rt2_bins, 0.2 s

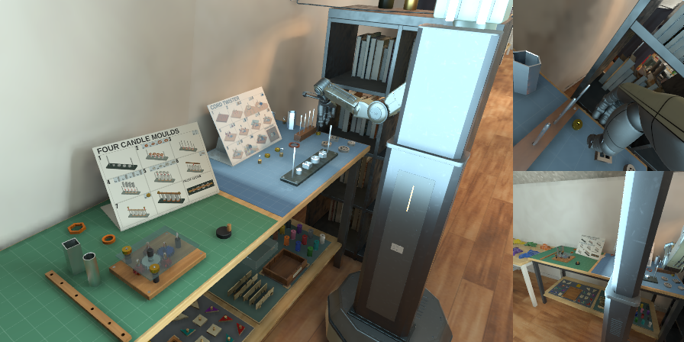R 326 632 86, 0 -1 -100, 99 13 0, 33, tips 19 30 149, 31 82 150, 8 82 150, -13 49 80. Base. Camera -1457 -241 821, 71 52 -47, 61 -79 3

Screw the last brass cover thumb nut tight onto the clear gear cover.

0 135 145 117 128 128 129 182 128 128 128 128 128 128 128 128 128 128 128 128 128 128 128
